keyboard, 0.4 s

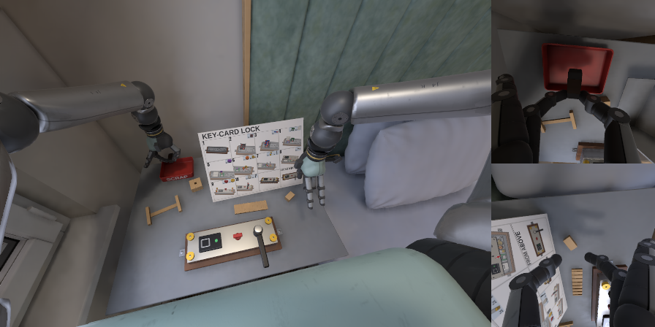R 216 517 341, 1 100 0, 20 0 -98, 36, tips 0 -27 145, 23 99 132, 0 26 146, -23 103 129. L -335 544 476, 0 100 0, 98 0 21, 14, tips 0 17 144, 23 -92 138, 0 -15 146, -23 -94 136. Base. Camera 656, 0 77 64, 100 0 0

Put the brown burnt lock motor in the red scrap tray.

L> d3 f42 w3 x14
